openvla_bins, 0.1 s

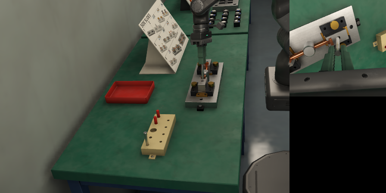R 241 -149 1505, 6 97 23, -53 23 -82, 12. Base. Camera 830, -15 -85 -51

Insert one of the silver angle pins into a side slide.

128 130 128 128 128 128 0 128 128 128
